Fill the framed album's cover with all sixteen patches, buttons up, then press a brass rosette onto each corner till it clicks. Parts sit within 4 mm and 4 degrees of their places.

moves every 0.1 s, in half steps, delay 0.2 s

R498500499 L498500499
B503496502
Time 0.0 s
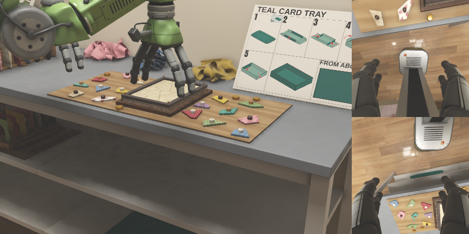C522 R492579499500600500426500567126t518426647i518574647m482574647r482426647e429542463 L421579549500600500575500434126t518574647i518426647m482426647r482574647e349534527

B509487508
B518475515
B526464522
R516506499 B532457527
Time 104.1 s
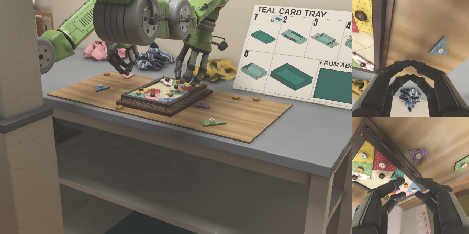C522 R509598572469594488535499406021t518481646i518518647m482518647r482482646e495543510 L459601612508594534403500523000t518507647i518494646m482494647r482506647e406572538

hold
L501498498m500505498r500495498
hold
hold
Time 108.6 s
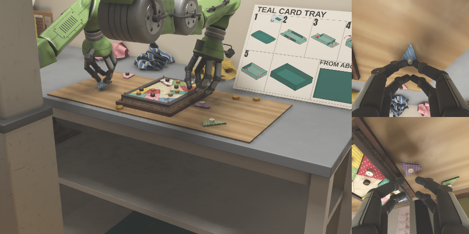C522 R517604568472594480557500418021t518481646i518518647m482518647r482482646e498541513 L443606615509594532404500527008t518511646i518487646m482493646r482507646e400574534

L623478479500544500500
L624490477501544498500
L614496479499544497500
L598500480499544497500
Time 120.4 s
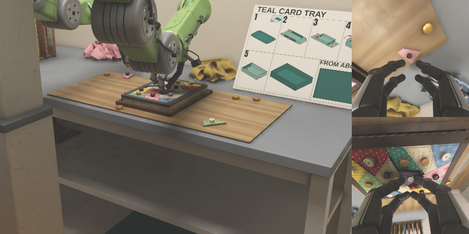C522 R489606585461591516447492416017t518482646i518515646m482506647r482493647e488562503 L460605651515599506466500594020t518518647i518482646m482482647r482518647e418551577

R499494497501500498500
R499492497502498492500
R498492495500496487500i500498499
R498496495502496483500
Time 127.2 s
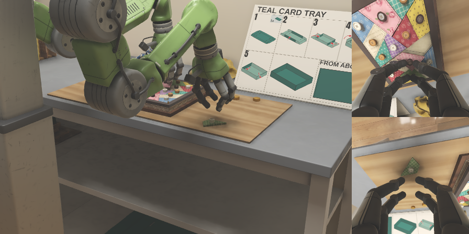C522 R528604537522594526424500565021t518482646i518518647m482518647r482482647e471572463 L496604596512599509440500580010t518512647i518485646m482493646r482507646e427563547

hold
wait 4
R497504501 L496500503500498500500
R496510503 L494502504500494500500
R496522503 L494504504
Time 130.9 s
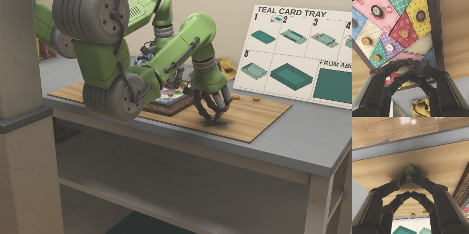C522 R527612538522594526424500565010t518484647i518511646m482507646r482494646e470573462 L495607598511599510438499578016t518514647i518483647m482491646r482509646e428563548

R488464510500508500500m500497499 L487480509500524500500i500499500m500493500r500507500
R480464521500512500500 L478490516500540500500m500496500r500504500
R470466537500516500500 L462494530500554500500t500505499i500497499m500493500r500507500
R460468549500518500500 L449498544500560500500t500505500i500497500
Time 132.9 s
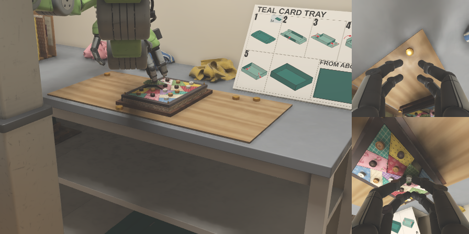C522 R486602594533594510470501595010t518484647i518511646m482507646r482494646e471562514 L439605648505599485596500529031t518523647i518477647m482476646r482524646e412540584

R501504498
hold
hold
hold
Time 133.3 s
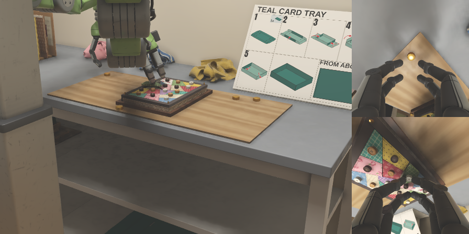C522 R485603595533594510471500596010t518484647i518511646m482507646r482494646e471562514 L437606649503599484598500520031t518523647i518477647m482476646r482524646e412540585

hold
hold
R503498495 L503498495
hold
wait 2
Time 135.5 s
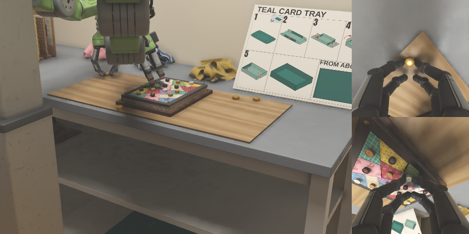C522 R485604596536593506474504597010t518484647i518511646m482507646r482494646e470560516 L438615648503599485598500521021t518516646i518479647m482488647r482512647e413543584

R509500496 Lm500505500r500495500
R506500496 Lm500505500r500495500
Lt500498499i500504499m500503498r500497498
R502498496 Lm500502498r500498498
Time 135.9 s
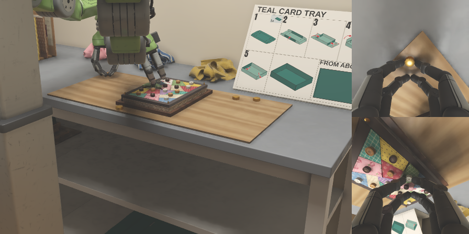C522 R486604595535594505475504597010t518484647i518511646m482507646r482494646e471560516 L438615648503599485598500521021t518516646i518479647m482493647r482507647e413543584

Lt500497499i500505499m500503498r500497498
hold
hold
Lt500498500
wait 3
R502498496503500499500
R502500496
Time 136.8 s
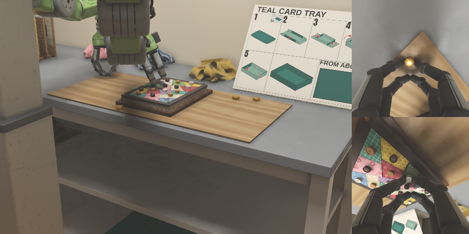C522 R486604595535593506475504597010t518484647i518511646m482507646r482494646e471561516 L438615648503599485598500521019t518515646i518480647m482493646r482507646e413543584

R501502498
R501504498
R501506498
R500506496
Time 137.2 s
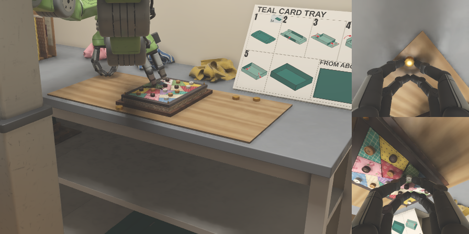C522 R486605595536593506475503597010t518484647i518511646m482507646r482494646e471561516 L438615648503599485598500521019t518515646i518480647m482493646r482507646e413543584

R500504496
R501502498
R501502498
hold
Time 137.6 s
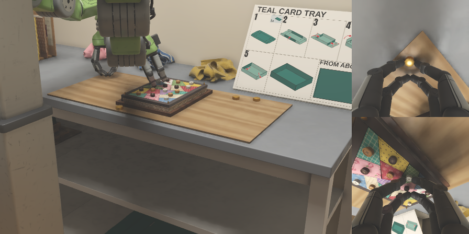C522 R486606595536593506475503597010t518484647i518511646m482507646r482494646e471561515 L438615648503599485598500521019t518515646i518480647m482493646r482507646e413543584

hold
Rm500498499r500502499 L499496497
Rt500501500i500499500m500499500r500501500 L499492497
Rt500499500i500501500m500501500r500499500 L502480496
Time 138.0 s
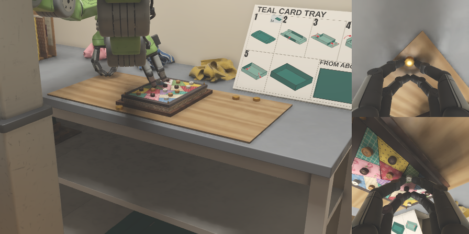C522 R486606595536593506475503597010t518484647i518511646m482507646r482494646e471562515 L438615648503599485598500521019t518515646i518480647m482493646r482507646e413543584

Rt500498500i500502500r500498500 L504470496
R502496496t500498500i500503500m500502500r500498500 L509464491
R502492496t500497500i500503500m500503500r500497500 L515462488
R502484496t500496500i500506500m500508500r500493500 L528464480
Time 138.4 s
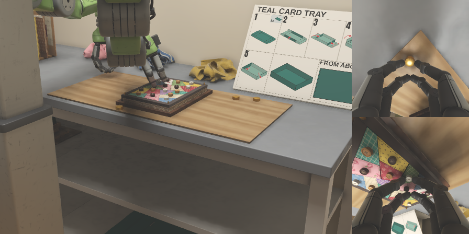C522 R486606595536593506475503597014t518482647i518513646m482509646r482492647e471562515 L439609648503599485598500521019t518515647i518481647m482493646r482507646e413542583

R506478496500502500500t500498500m500508500r500490500 L539466477
R520480496501508503500t500501500m500507500 L547478470
R535488493500512504500t500501499i500503500m500505500r500493500 L553488466
R556496490499514506500t500497500i500506500m500507500r500492500 L558496464
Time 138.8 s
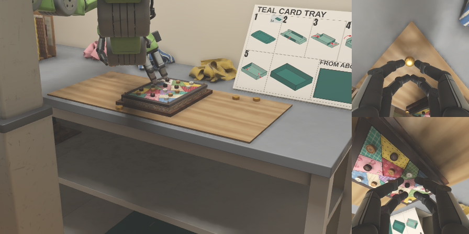C522 R489602595535594505479502598021t518480647i518518646m482517646r482483646e472561516 L448603642503599485598500521019t518515647i518481647m482493646r482507646e416542580

R577498490499516506500r500494500 L560496465
R596498488499518506500 L558498464
R608498485499518506500 L558498464
R614500483502518505500 L558498464
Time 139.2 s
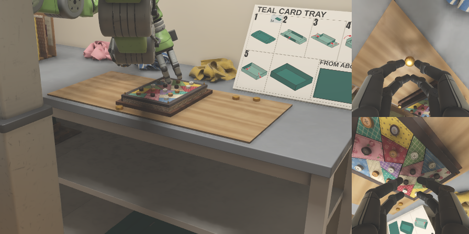C522 R506602592530595500491502600030t518477647i518523646m482523646r482477647e479560517 L460603635503599485598500521019t518515647i518481647m482493646r482507646e421543576

R617498485502518505500 L558498464
R617498485502518505500 L558498464
R615498484502518505500 L558498464
R615500484502518505500 L556498465
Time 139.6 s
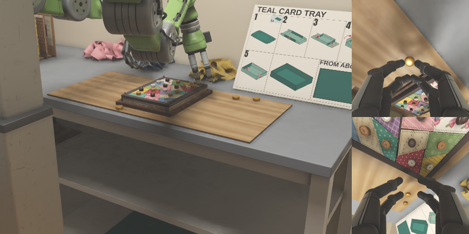C522 R531603588525597498504501600030t518477647i518523646m482523646r482477647e490558518 L473603627503599485598501521019t518515647i518481647m482493646r482507646e427544573

R613498485502516505500 L554498464
R604498485502516505500 L550498467
R595498485502518505500 L546496472501500498500
R578500488502518505500 L539498477
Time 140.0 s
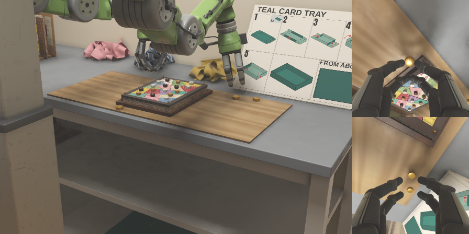C522 R553603585521598496515501599030t518477647i518523646m482523646r482477647e503553520 L483603621503599485598501521019t518515647i518481647m482493646r482507646e432544570

R559500489503516504500 L528498480
R540504491503514504500 L519496485
R526508493503512504500 L512498490
R513510496 L505500494
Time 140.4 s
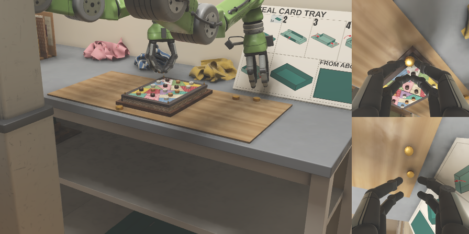C522 R567604583516599495528501596030t518477647i518523646m482523646r482477647e512548522 L490603617503599485598500521019t518515647i518481647m482493646r482507646e435543569

R504508497
R499504497501502498500
hold
R496500498500500500500
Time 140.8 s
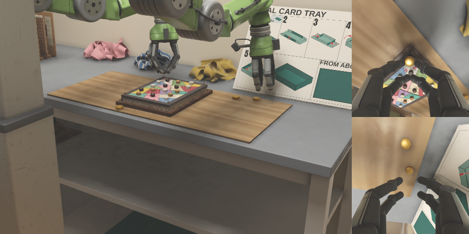C522 R569606582515599495531500595030t518477647i518523646m482523646r482477647e514547522 L491603616503599485598500521019t518515647i518481647m482493646r482507646e436543569

hold
hold
hold
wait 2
R495496497 L496500500
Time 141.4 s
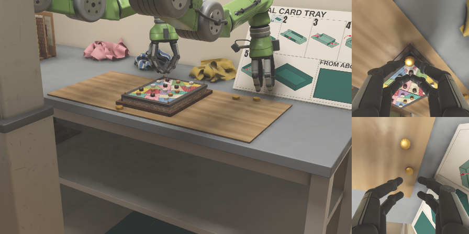C522 R569606582515599495531500595030t518477647i518523646m482523646r482477647e514547522 L491603616503599485598500521019t518515647i518481647m482493646r482507646e436543569

hold
L496498498
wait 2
R496502498 L499500497
R494510499 L499504497
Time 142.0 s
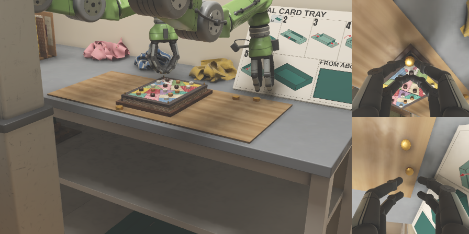C522 R568606582515599495531500595030t518477647i518523646m482523646r482477647e513547522 L491603616503599485598500521019t518515647i518481647m482493646r482507646e436543569

R494520499 L499504497
R495528497 L499502497
R495532497 L499500497
R496528498t500503500i500498500m500498500r500503500
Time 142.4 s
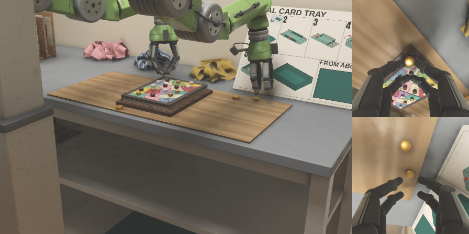C522 R568610582515599495531500595030t518477647i518523646m482523646r482477647e513548522 L491604616503599485598500521019t518515647i518481647m482493646r482507646e436543569

R498516499t500505500i500495500m500496500r500505500
R497508496t500506500
Rt500505500i500495500m500496500r500505500
Rt500506500i500495500m500496500r500505500
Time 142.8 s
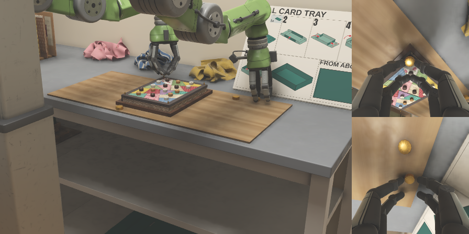C522 R567615582515599495531500595023t518481647i518520647m482520646r482480647e513548522 L491604616503599485598500521019t518515647i518481647m482493646r482507646e436544569

Rt500506500i500495500m500496501r500505500
Rt500501500i500500499m500496501r500505500
Ri500500499m500495500r500505500
Rm500494500r500505500 L500500500
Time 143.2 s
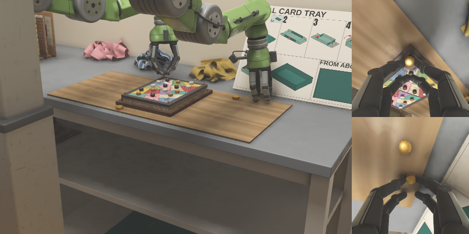C522 R567615582515599495531500595020t518484648i518520647m482516647r482486647e513548522 L491604616503599485598500521019t518515647i518481647m482493646r482507646e436544569

Rm500494500r500505500 L500502500
Rm500494500r500505500 L498504499
Rm500494500r500505500 L499506497
Rt500502499m500498499r500501499 L499506497
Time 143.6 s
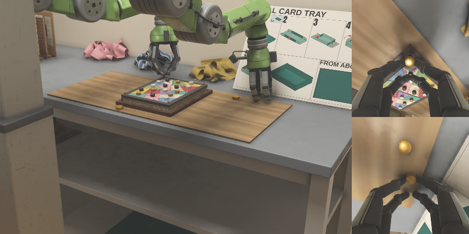C522 R567615582515599495531500595020t518484647i518520647m482510647r482491647e513548522 L492605616503599485598500521019t518515647i518481647m482493646r482507646e436544569

Rt500504498i500496499m500497498r500502498 L499506497
L496504498
Rt500504499r500503499 L496502498
hold
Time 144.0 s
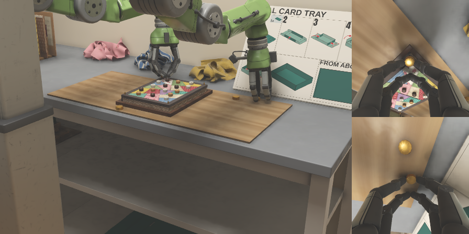C522 R567615582515599495531500595019t518485646i518520646m482507646r482493646e513549522 L492607616503599485598500521019t518515647i518481647m482493646r482507646e436544569

hold
hold
L499502497i500502499m500502499r500498499
Lt500499500i500501500m500501500r500499500
Lt500501500i500499500m500499500r500501500
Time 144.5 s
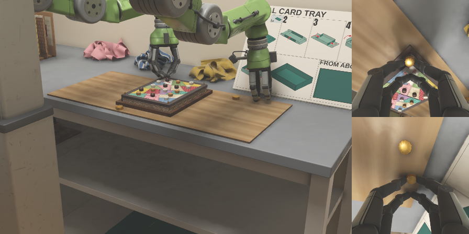C522 R567615582515599495531500595019t518485647i518520646m482507646r482494646e513549522 L492607616503599485598500521019t518515647i518480647m482493646r482507646e436544569

Lt500502500i500499500m500499500r500502500
L496498498t500502500i500498500m500498500r500503500
L496492498t500503500i500497500m500497500r500504501
L498486499t500505500i500494500m500492500r500508501
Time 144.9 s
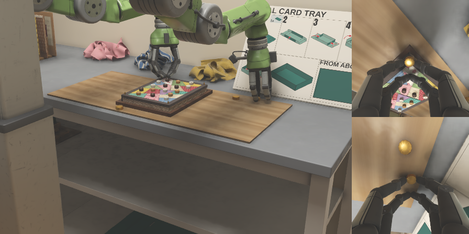C522 R567615582515599495531500595019t518485647i518520646m482507646r482494646e513549522 L492607616503599485598500521022t518517647i518479647m482492646r482508646e436544569

L498482499t500496500i500503500m500502501r500499501
L496484500i500505500r500496500
L494488499m500505500r500495500
L494494499t500494500i500505500m500506500r500494500
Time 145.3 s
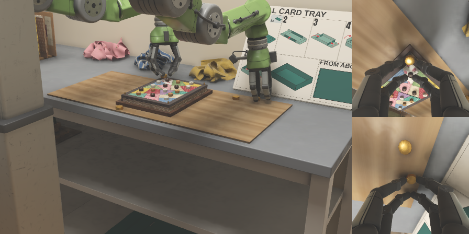C522 R567615582515599495531500595019t518485647i518520646m482507646r482494646e513549522 L491604616503599485598500521021t518516647i518479647m482490647r482510647e436543569

L496500498t500495500i500505500
Lt500495500i500505500m500503500
L498500499t500495500i500505500
L498500499t500495500i500505500
